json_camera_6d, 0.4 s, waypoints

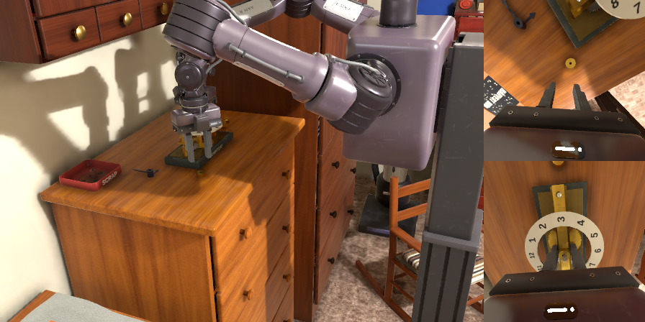R -126 -96 1361, 4 90 43, 92 13 -37, 24. L -105 -16 1179, 5 90 43, 89 -23 39, 34. Base. Camera 574, -4 -90 -43
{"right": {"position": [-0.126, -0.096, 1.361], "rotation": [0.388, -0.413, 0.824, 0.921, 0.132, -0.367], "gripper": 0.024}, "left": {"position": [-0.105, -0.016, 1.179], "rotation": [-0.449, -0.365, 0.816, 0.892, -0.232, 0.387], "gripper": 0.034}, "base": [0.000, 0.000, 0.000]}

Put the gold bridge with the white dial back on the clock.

{"right": {"position": [-0.125, -0.087, 1.365], "rotation": [0.392, -0.420, 0.818, 0.919, 0.136, -0.370], "gripper": 0.010}, "left": {"position": [-0.106, -0.016, 1.179], "rotation": [-0.449, -0.365, 0.816, 0.892, -0.231, 0.387], "gripper": 0.034}, "base": [0.000, 0.000, 0.000]}
